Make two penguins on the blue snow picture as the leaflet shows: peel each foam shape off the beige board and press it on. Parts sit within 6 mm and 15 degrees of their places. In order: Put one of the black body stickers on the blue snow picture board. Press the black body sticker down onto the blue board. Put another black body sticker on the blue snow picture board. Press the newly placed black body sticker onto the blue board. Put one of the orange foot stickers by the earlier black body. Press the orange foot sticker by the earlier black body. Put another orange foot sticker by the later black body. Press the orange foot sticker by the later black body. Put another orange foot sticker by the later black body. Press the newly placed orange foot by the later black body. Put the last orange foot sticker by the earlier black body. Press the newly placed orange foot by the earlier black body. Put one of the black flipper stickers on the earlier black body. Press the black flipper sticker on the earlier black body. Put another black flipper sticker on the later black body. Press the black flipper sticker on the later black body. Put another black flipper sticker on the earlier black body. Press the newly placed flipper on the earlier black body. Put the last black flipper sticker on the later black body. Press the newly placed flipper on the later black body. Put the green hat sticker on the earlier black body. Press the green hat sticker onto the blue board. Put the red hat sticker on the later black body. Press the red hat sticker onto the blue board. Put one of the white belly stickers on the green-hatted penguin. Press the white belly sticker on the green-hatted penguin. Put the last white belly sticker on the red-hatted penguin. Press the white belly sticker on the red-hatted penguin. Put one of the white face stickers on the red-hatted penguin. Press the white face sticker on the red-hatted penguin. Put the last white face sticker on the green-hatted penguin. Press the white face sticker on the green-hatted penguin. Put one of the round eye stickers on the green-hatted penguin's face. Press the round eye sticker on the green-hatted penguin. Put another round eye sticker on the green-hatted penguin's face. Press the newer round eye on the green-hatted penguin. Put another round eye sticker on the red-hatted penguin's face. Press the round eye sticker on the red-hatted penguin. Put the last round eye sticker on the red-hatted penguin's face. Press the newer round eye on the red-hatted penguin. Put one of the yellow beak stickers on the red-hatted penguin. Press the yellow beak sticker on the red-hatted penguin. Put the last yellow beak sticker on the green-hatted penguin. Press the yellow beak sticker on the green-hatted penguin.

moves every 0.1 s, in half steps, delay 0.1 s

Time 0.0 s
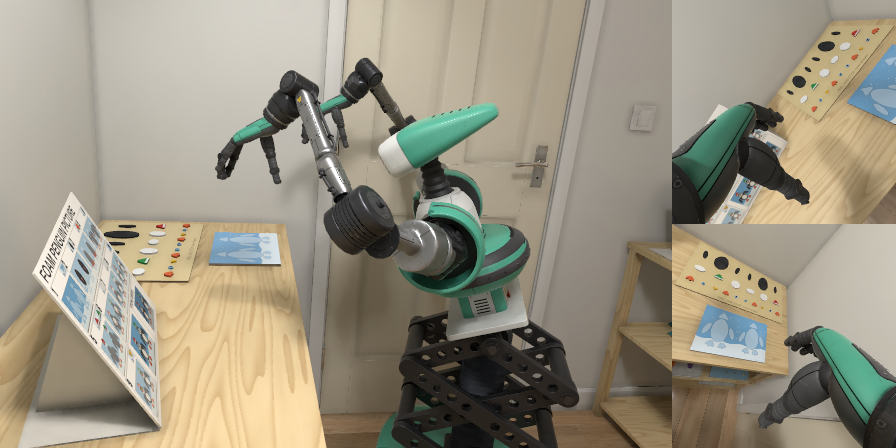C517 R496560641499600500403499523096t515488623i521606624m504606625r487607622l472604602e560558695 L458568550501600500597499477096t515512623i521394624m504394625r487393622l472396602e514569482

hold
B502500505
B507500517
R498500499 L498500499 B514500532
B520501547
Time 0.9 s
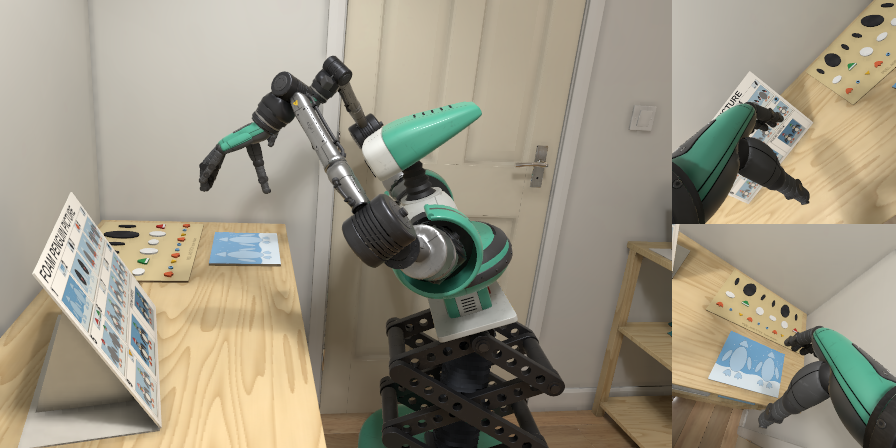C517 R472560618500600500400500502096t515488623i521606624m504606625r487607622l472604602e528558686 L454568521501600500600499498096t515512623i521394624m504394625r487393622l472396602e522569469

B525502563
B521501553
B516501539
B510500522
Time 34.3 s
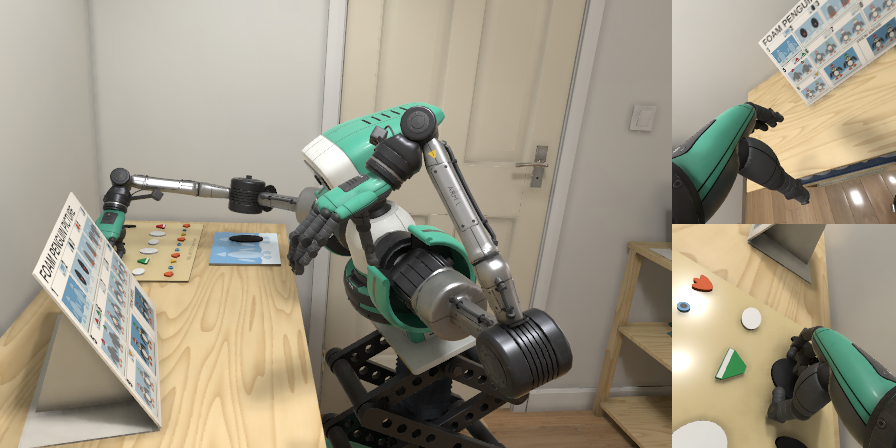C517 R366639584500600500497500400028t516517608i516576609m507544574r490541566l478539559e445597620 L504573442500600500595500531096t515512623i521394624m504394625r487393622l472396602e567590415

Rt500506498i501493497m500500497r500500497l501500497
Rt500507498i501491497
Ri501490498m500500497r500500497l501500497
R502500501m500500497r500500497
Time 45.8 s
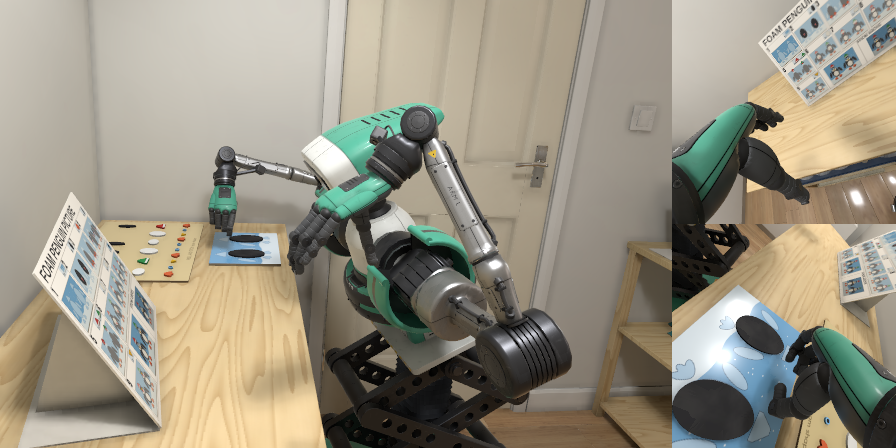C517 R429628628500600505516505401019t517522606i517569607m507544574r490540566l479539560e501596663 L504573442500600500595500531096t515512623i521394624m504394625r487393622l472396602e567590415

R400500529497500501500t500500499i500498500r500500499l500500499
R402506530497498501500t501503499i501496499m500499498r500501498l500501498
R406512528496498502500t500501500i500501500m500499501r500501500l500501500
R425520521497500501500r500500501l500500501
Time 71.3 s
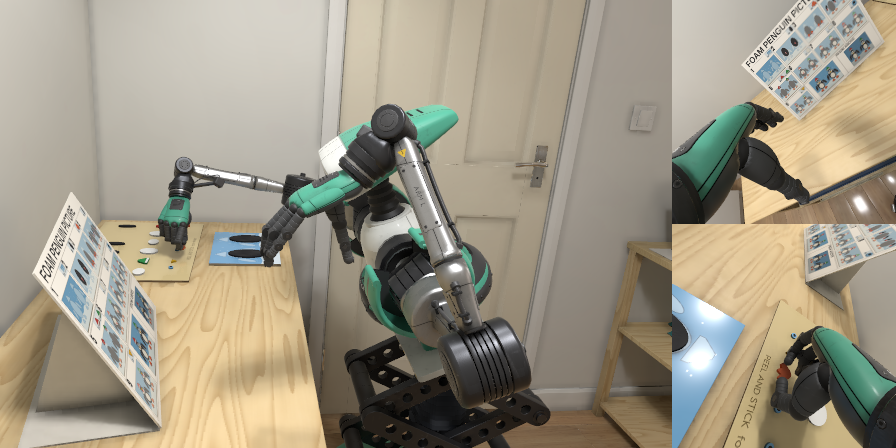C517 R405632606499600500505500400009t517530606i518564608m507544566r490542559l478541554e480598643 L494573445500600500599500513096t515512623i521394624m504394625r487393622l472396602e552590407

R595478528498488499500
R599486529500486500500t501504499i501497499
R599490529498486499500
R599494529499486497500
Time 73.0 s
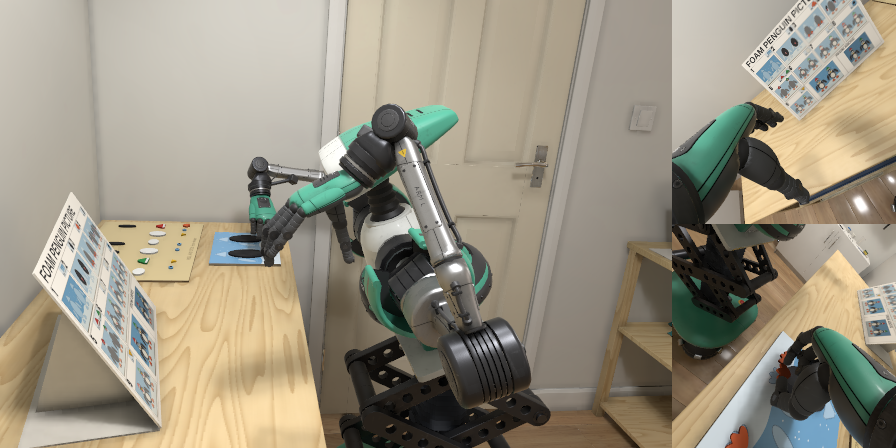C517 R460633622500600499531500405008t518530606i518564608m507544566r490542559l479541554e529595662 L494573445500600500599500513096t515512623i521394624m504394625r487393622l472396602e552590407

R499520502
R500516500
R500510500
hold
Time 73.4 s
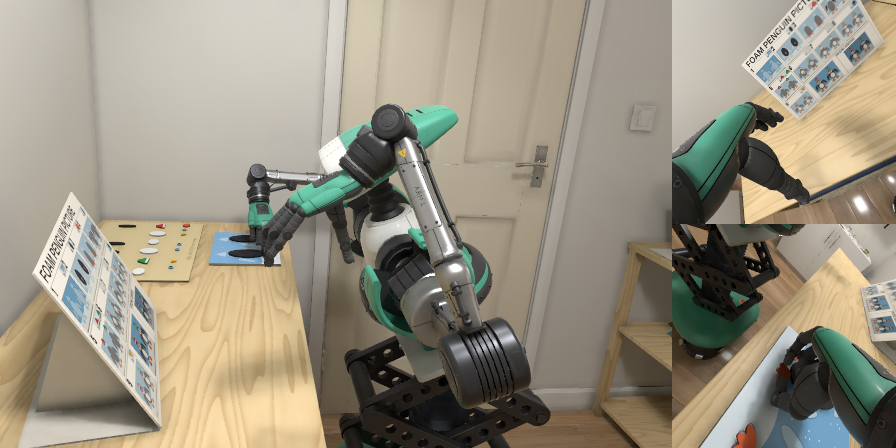C517 R460638623501600499531499405008t518530606i518564608m507544566r490542559l479541554e529595662 L494573445500600500599500513096t515512623i521394624m504394625r487393622l472396602e552590407

R500502500t501502499
Rt500501500i500499500
Rt500499500i500501500
Rt500499500i500502500
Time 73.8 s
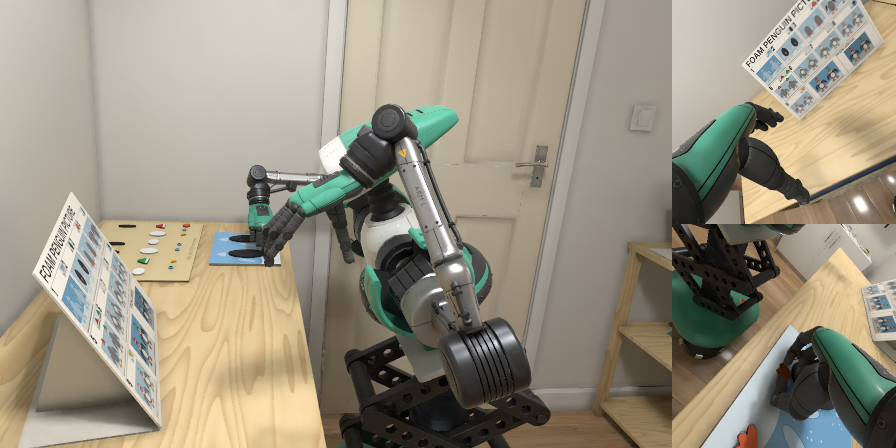C517 R460638623501600499531499405008t518530606i518564608m507544566r490542559l479541554e529595662 L494573445500600500599500513096t515512623i521394624m504394625r487393622l472396602e552590407

Rt500497500i500503500
Ri500503500
Rm500500502r500500502l500500501
Ri499502500
R500496500502500501500
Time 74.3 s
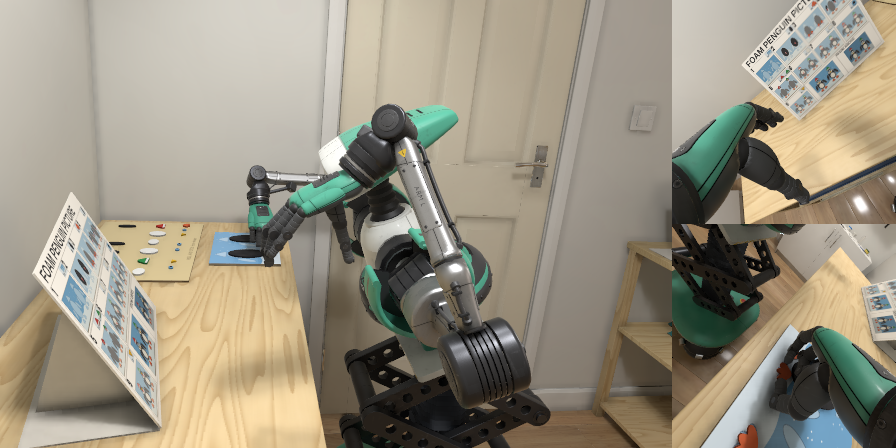C517 R460639623501600499531499405013t518527606i518567608m507544567r490542560l478541554e529595662 L494573445500600500599500513096t515512623i521394624m504394625r487393622l472396602e552590407

R500486500508500503500l500499501
R499476502512500503500m500500502r500499501
R494482515512500503500t499499500m500500504r500500502l501499503
R488496528509500504500i500499500m500500504r500500502l501499503
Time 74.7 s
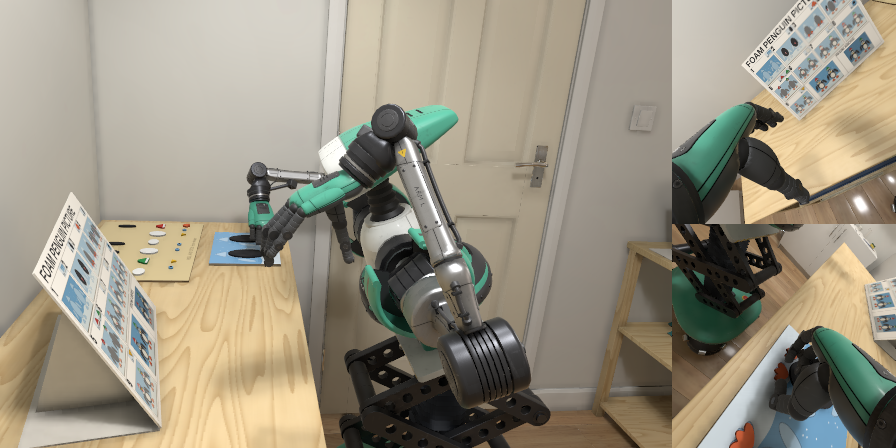C517 R459636623499600504531504405014t518527607i517568608m507544569r490541561l478540555e529595662 L494573445500600500599500513096t515512623i521394624m504394625r487393622l472396602e552590407

R489506524m500500504r500500502
R494510508r500500502l500500502
R500510500
R501508498r500499502l500500501
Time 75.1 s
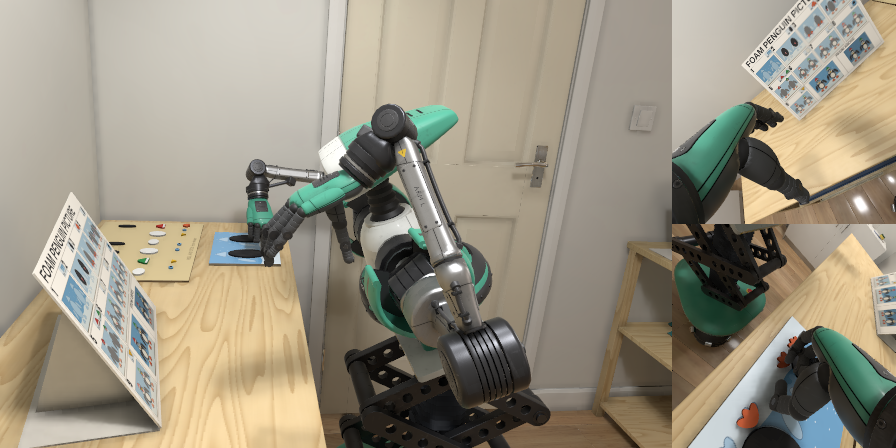C517 R457636628497600508531508405014t517526606i517567608m507543574r490541564l479539558e528595662 L494573445500600500599500513096t515512623i521394624m504394625r487393622l472396602e552590407

R500508500
R500508500
hold
hold
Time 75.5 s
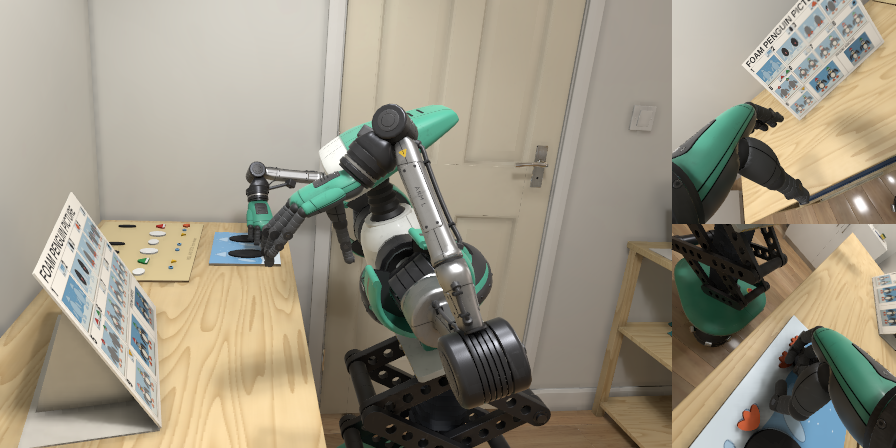C517 R458638627497600508531508405014t517526607i517567607m507544574r490540566l479539559e528595662 L495573445500600500599500513096t515512623i521394624m504394625r487393622l472396602e552590407

hold
R501508503i499502502
hold
R499510502
hold
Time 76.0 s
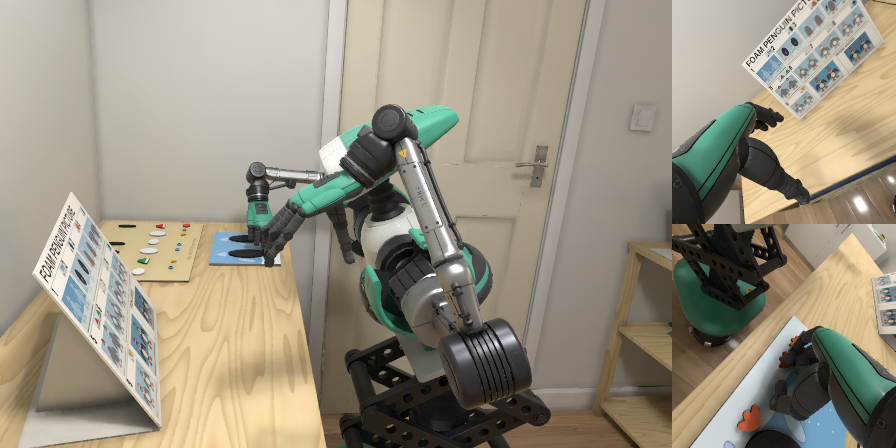C517 R458638627497600507531508405014t517526607i517567606m507544574r490540566l479539559e528594662 L495573445500600500599500513096t515512623i521394624m504394625r487393622l472396602e552590407

Ri499503503
R501508503
R501506503i499503504
R499496502
R499484502t500498500i499505504
R495478504502508501500i499505502
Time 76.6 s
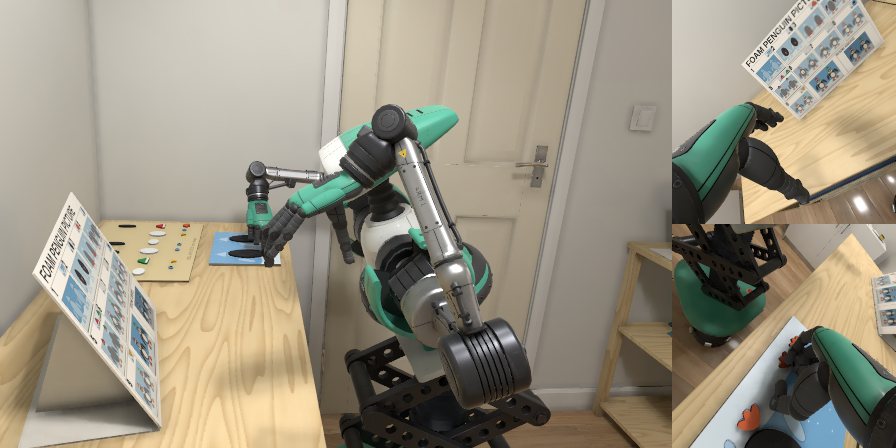C517 R457637627498600507531508405014t517526606i517568609m507544574r490540566l479539559e528595662 L494573445500600500599500513096t515512623i521394624m504394625r487393622l472396602e552590407

R490476508502516501500i500502499
R482480512502526501500i500499498
R478484514502534501500
R475488515501538503500i500498499
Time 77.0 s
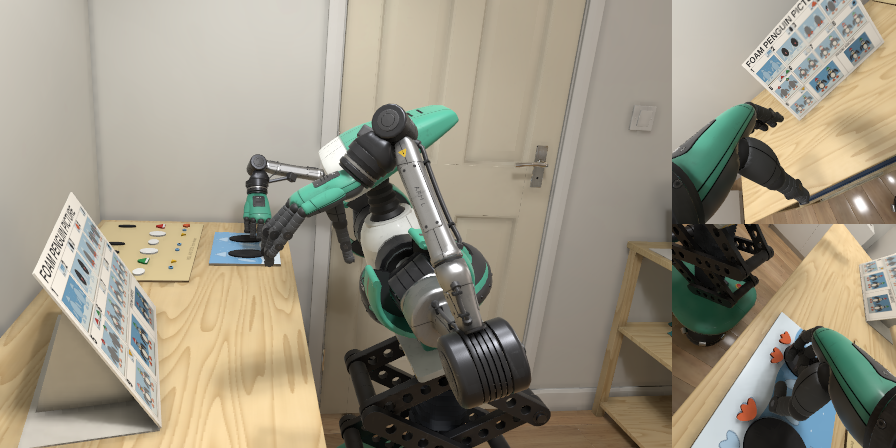C517 R455633629498600509517509402018t517524606i517571609m507544574r490540566l479539559e528594662 L494573445500600500599500513096t515512623i521394624m504394625r487393622l472396602e552590407

R475490515501538503500
R476490518499538502500
R476492518499536502500e504506501
R475494515501536503500
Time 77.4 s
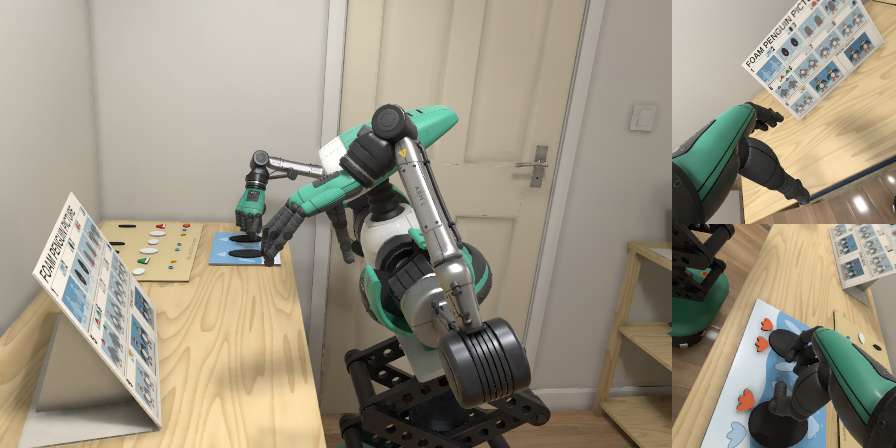C517 R449630633500600508486508401017t517524607i517569608m507544574r490540566l479539559e530594662 L494573445500600500599500513096t515512623i521394624m504394625r487393622l472396602e552590407

R475494515501538503500
R477496516501538503500
R474496516501538503500
R474496516501536503500
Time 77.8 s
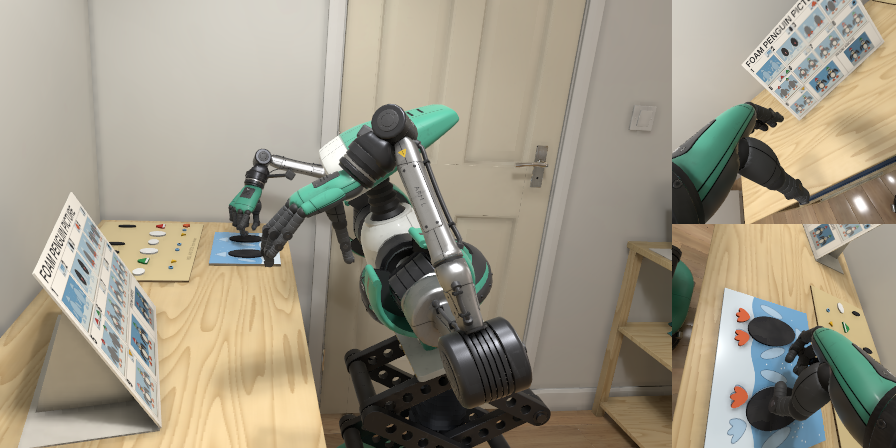C517 R443629637501600508459508409017t517524607i517569608m507544574r490540566l479539559e531594662 L494573445500600500599500513096t515512623i521394624m504394625r487393622l472396602e552590407

R477496516501536503500
R477496516502538501500
R477496516502538501500
R475496515501536503500
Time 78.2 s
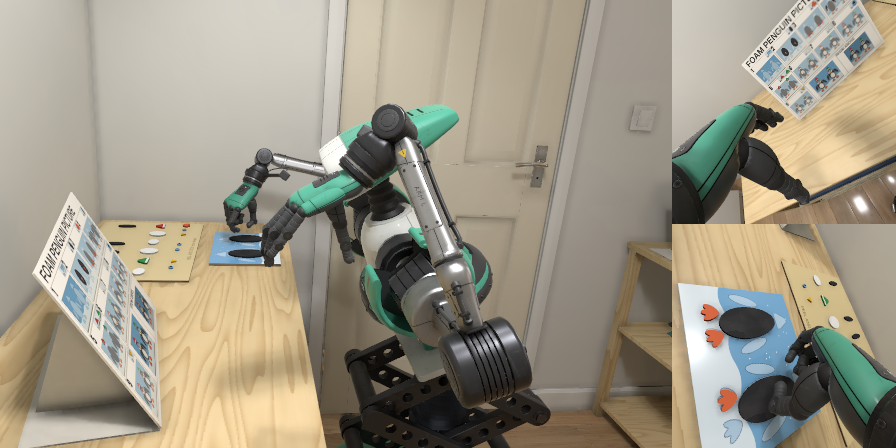C517 R439629640502600508438508422017t517524607i517569608m507544574r490540566l479539559e532594662 L494573445500600500599500513096t515512623i521394624m504394625r487393622l472396602e552590407

R475496515501536503500
R477498516501538503500
R476498518501538503500
R474498516501538503500
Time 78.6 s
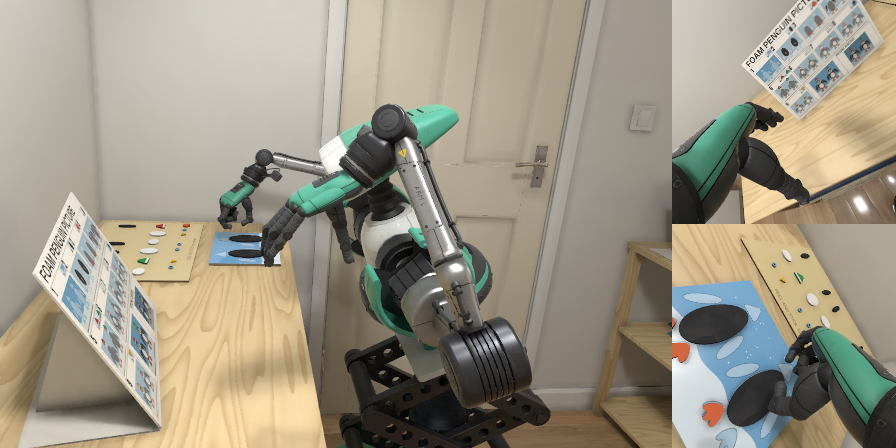C517 R434628643503600507419507442017t517524607i517569608m507544574r490540566l479539559e532593662 L494573445500600500599500513096t515512623i521394624m504394625r487393622l472396602e552590407

R475498515501536503500
R475498515501536503500e490506500
R477498516502538501500
R477498516502538501500
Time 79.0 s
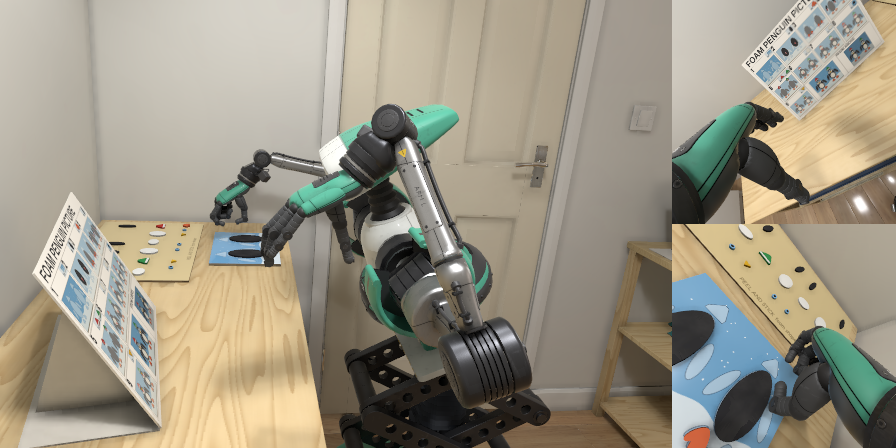C517 R428628646504600506406505466017t517524607i517569608m507544574r490540566l479539559e531593662 L494573445500600500599500513096t515512623i521394624m504394625r487393622l472396602e552590407

R477498516501536503500
R474498516501536503500
R476500518502538501500
R477498516502538501500
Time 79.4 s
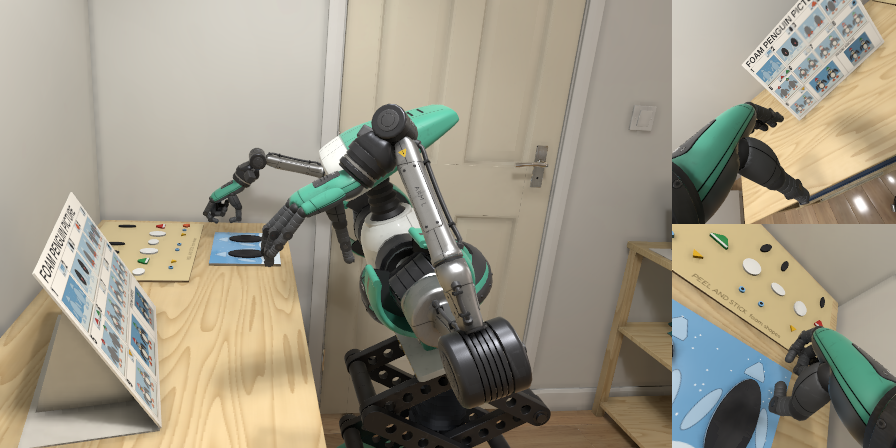C517 R422628650504600505400505497017t517524607i517569608m507544574r490540566l479539559e527593662 L494573445500600500599500513096t515512623i521394624m504394625r487393622l472396602e552590407

R475498515501538503500
R474500516501538503500
R474500516501536503500
R477500516502536501500
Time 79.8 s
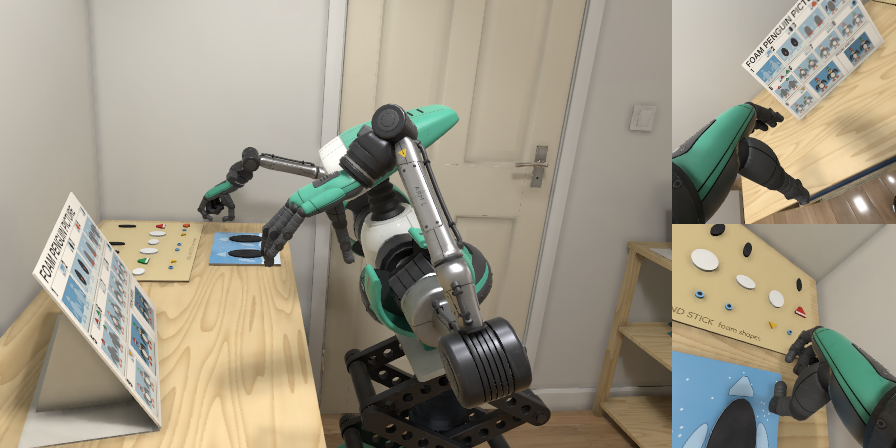C517 R417627654504600503403503524017t517524607i517569608m507544574r490540566l479539559e522594662 L494573445500600500599500513096t515512623i521394624m504394625r487393622l472396602e552590407

R477500516502538501500
R477500516502538501500
R475500515502538501500
R475500515501536503500
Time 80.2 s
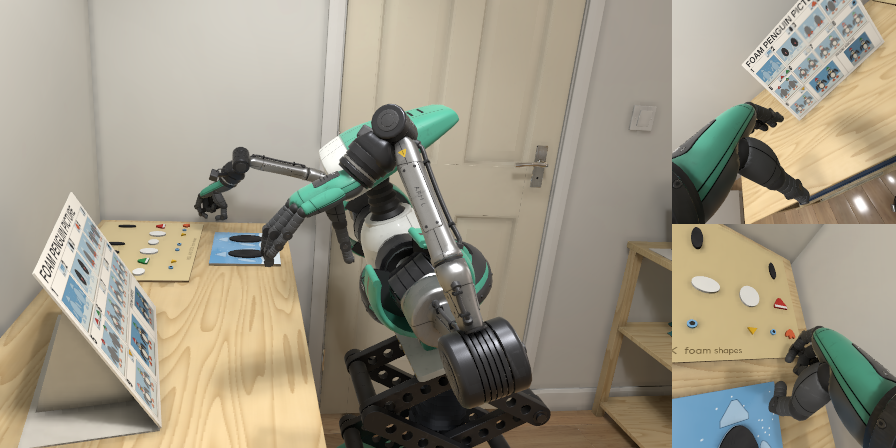C517 R413628657504600503412502547017t517524607i517569608m507544574r490540566l479539559e516595661 L494573445500600500599500513096t515512623i521394624m504394625r487393622l472396602e552590407

R476500518501536503500
R476500518502538501500
R475502515502538501500
R475502515502536501500
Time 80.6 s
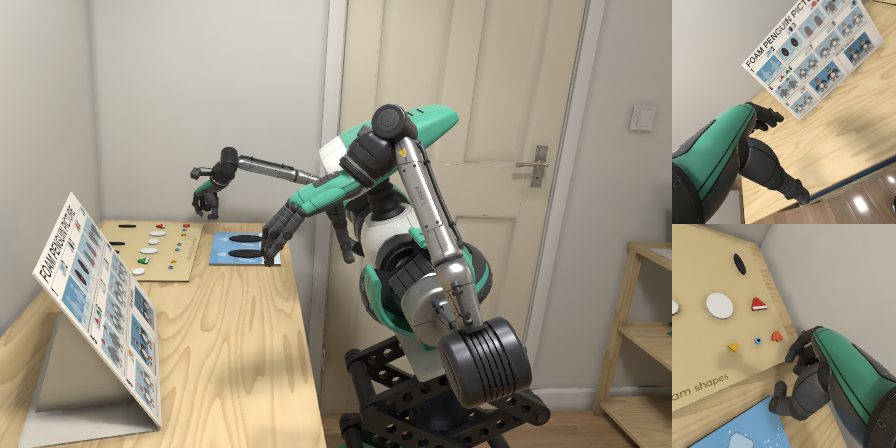C517 R407628660504600501428502570017t517524607i517569608m507544574r490540566l479539559e508597659 L494573445500600500599500513096t515512623i521394624m504394625r487393622l472396602e552590407

R477500516502536501500
R477500516501538503500
R475502515501538503500
R474504516502538501500e452498475
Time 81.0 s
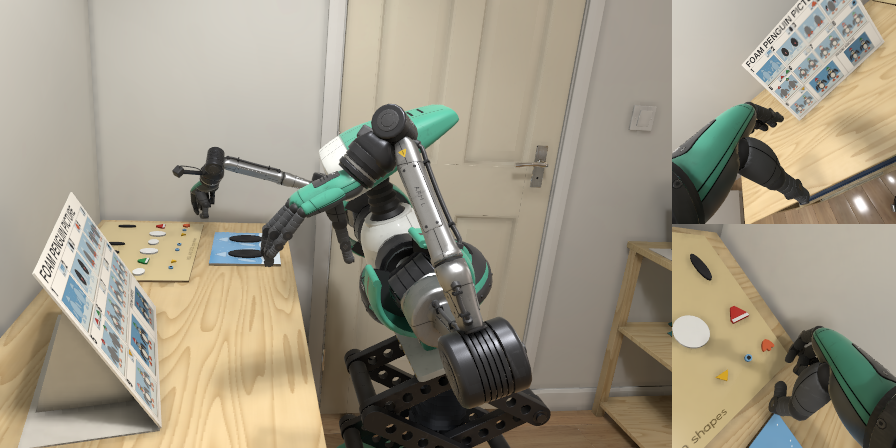C517 R402628664502600500453501589017t517524607i517569608m507544574r490540566l479539559e495599654 L494573445500600500599500513096t515512623i521394624m504394625r487393622l472396602e552590407

R474504516502536501500
R476502518502536501500
R477506516502538501500
R475506515501538503500
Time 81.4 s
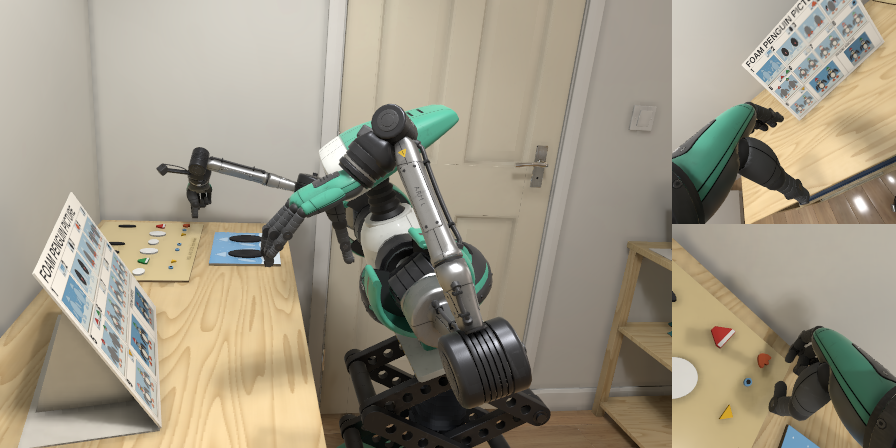C517 R397629667502600500476501597017t517524607i517569608m507544574r490540566l479539559e488599650 L494573445500600500599500513096t515512623i521394624m504394625r487393622l472396602e552590407

R475508515501536503500
R482512512502530501500
R487514508502522501500
R494508505502512501500
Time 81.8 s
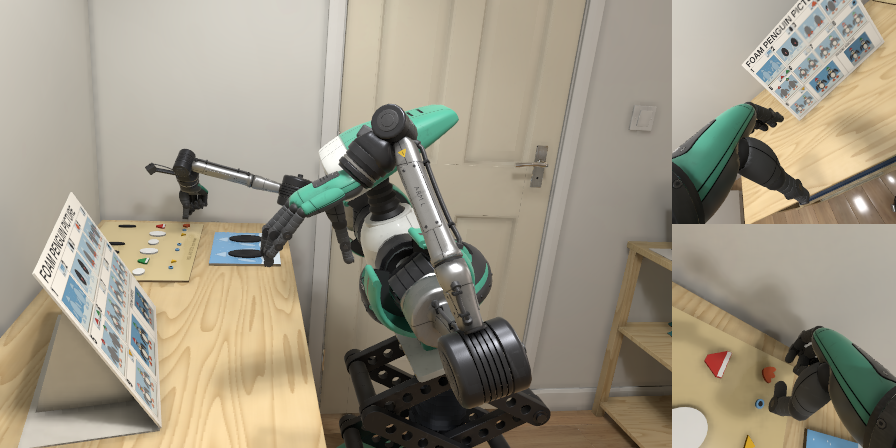C517 R392632670501600499502501600017t517524607i517569608m507544574r490540566l479539559e476599640 L494573445500600500599500513096t515512623i521394624m504394625r487393622l472396602e552590407

hold
hold
hold
R495514497503498499500
R491526492
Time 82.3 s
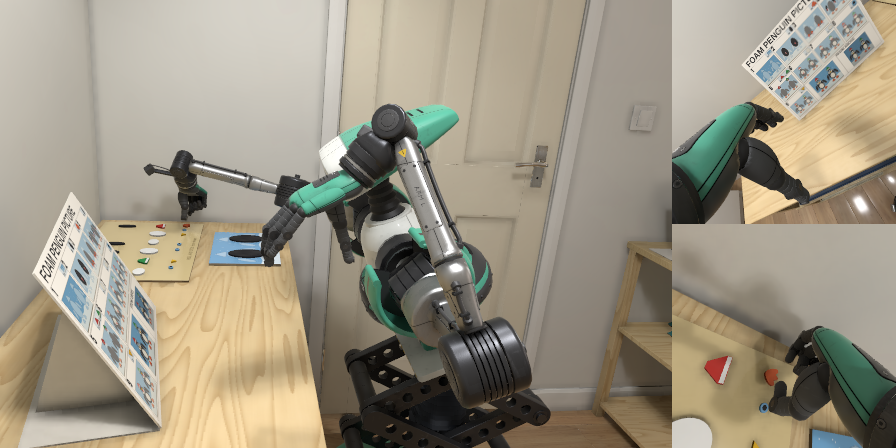C517 R392632670500600500504500600017t517524607i517569608m507544574r490540566l479539559e476599639 L494573445500600500599500513096t515512623i521394624m504394625r487393622l472396602e552590407

R493528493
R498520499502500501500
R502514501
R500510500
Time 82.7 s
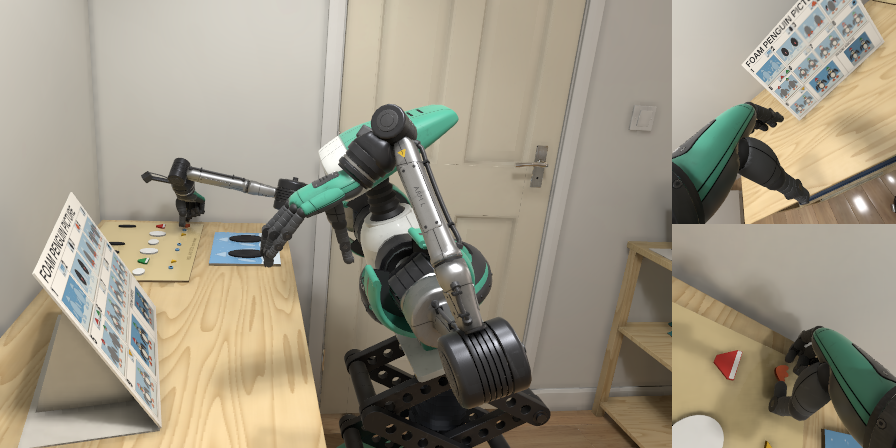C517 R391638669500600502503498600017t517524607i517569608m507544574r490540566l479539559e475601639 L494573445500600500599500513096t515512623i521394624m504394625r487393622l472396602e552590407

hold
hold
Rt500502500i500497500
Rt501508500i501491500
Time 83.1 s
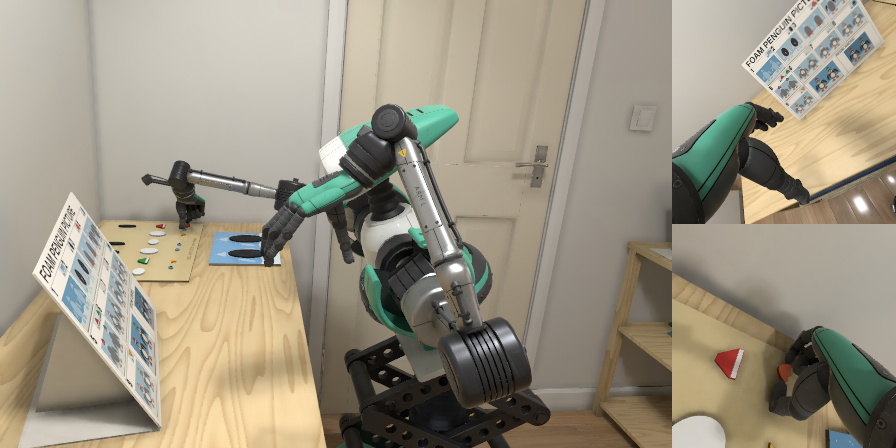C517 R390639669500600502503498600017t517524606i517569608m507544574r490540566l479539559e475601639 L494573445500600500599500513096t515512623i521394624m504394625r487393622l472396602e552590407

Rt501511500i501495500
Rt500505500i500499499
Rt500498499i501497498m500500499r500500498l500500499
Rt500497498i501496497m500500497r500500497l501500497
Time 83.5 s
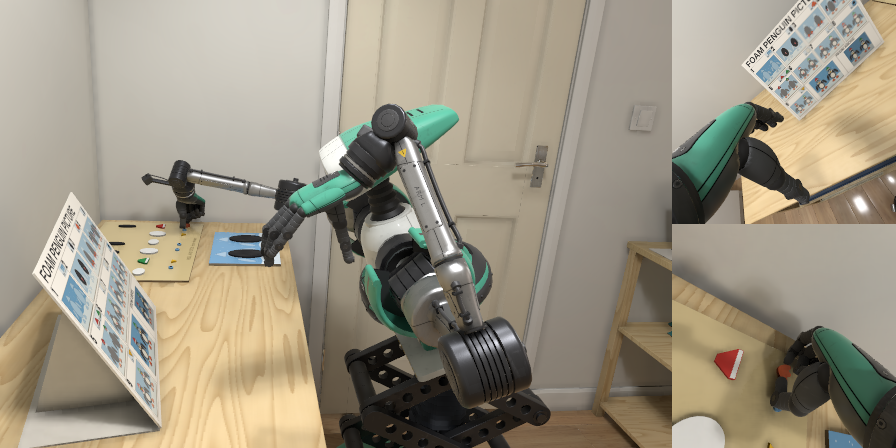C517 R390639669500600501503498600009t517531607i517566609m507544574r490540566l479539559e475601639 L494573445500600500599500513096t515512623i521394624m504394625r487393622l472396602e552590407

R502500501t500499499i500496499r500500497
Rm500500497r500500497l501500497
Rt500502500i500498500m500500497r500500497
Rm500500497r500501498l500501498
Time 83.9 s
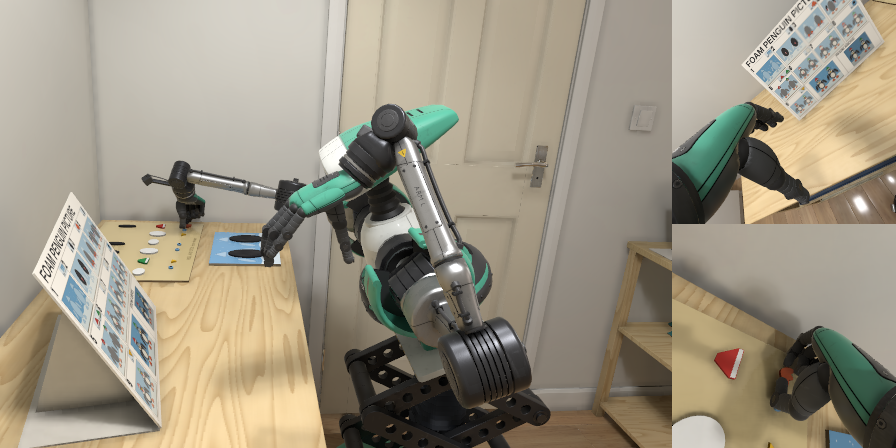C517 R391639669500600502503498600008t517530606i518561607m507544570r490540562l479539556e475601639 L494573445500600500599500513096t515512623i521394624m504394625r487393622l472396602e552590407

Rt500501500i500498500
R500494500t500496501i499507501m499500506r500499503l500500502
R503482499500502500500t500494501i499509501m499500506
R507472497t500494501
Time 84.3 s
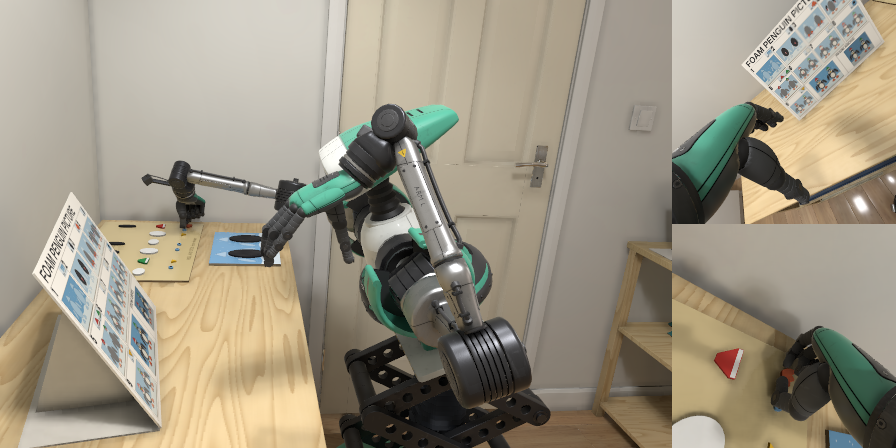C517 R391639669500600502503498600007t517530606i518561607m507543570r491540561l479540555e475601639 L494573445500600500599500513096t515512623i521394624m504394625r487393622l472396602e552590407

R511468495497504501500t500497500r500500502l500500502
R511472495497506501500
R508484498l500500502
R503494499r499501501
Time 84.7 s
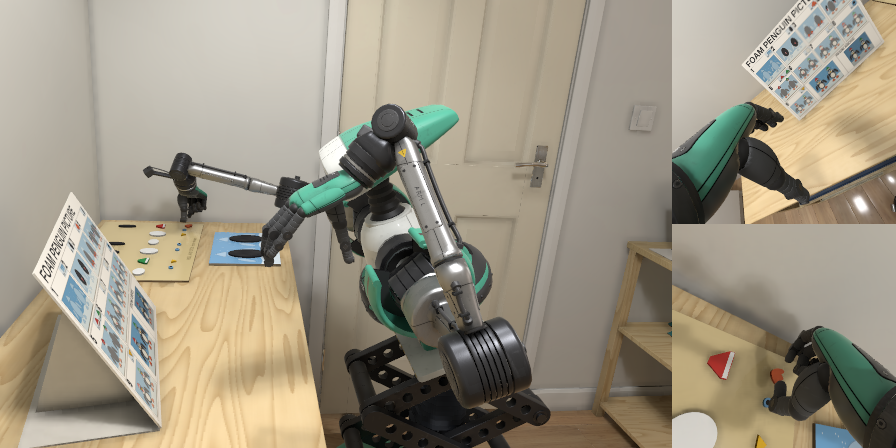C517 R392633669500600500506500600017t517525607i517569608m506544574r491539565l479539558e476599639 L494573445500600500599500513096t515512623i521394624m504394625r487393622l472396602e552590407

hold
hold
R502514501497510501500
R503526502496518499500
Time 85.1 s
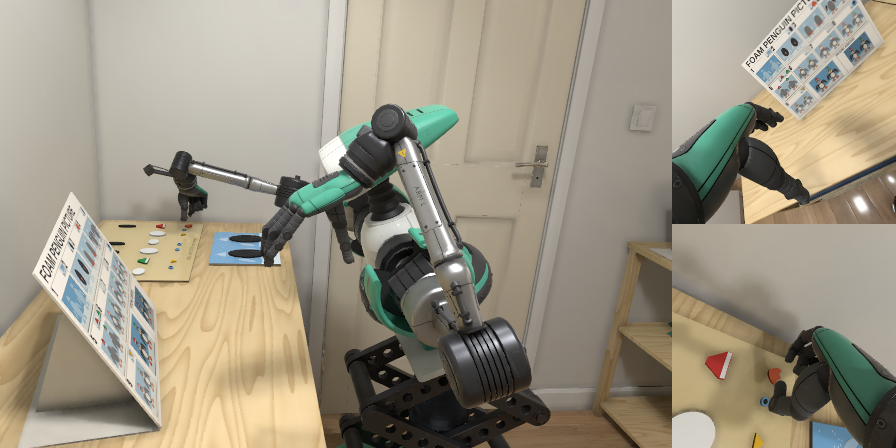C517 R393633669500600500509500600017t517525606i517569608m506544574r490540566l479539559e475600639 L494573445500600500599500513096t515512623i521394624m504394625r487393622l472396602e552590407

R502530501
R500522500
R500514500499500502500
R502510501
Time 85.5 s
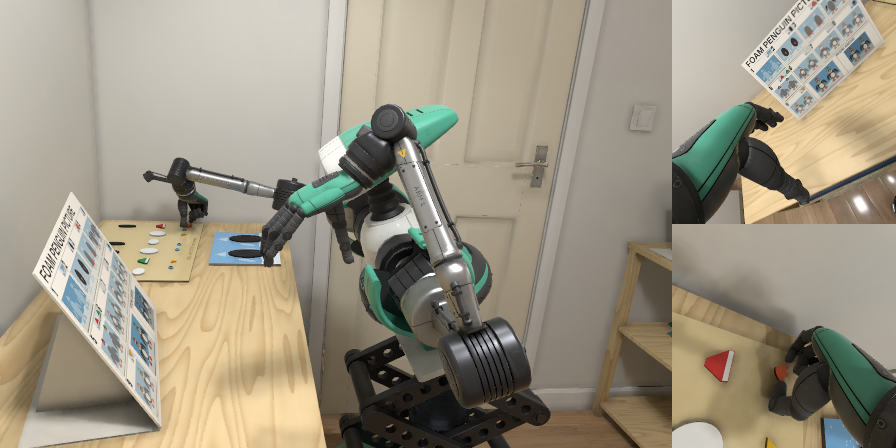C517 R393638669500600498514502599017t517525606i517569608m506544574r490540566l479539559e474601638 L494573445500600500599500513096t515512623i521394624m504394625r487393622l472396602e552590407

hold
hold
hold
Rt500506500i500494500
Rt500511500i501490500
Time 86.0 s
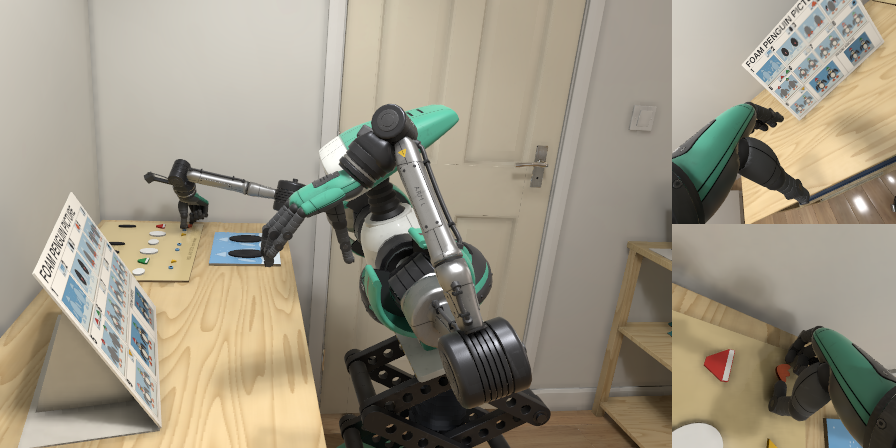C517 R393639669500600498514502599016t517525606i517569608m506544574r490540566l479539559e475602638 L494573445500600500599500513096t515512623i521394624m504394625r487393622l472396602e552590407

Rt500502499i500498499m500500499r500500499
Rt500501499i500499499m500500497r500500497l500500498
Rt500500499i500499499
Rm500500497r500500497l501500497
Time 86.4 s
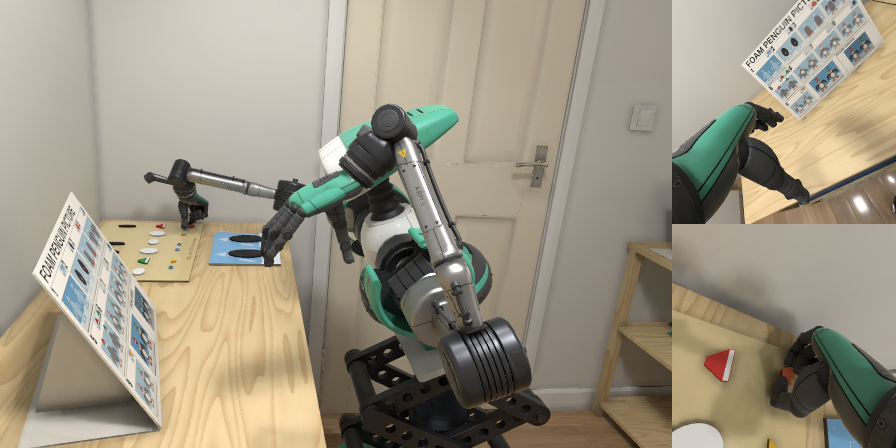C517 R393639669500600498514502599008t517530606i518564607m506544572r490540564l478540558e475602638 L494573445500600500599500513096t515512623i521394624m504394625r487393622l472396602e552590407

R501498498t500502500m500500497r500500497
R501496498t500503501i500497501m500500504r500500503l500499503
R500494500t501500500i500499500m500500504l500499503
R500492500t500502499i500498499m500500501r500501501l500500501
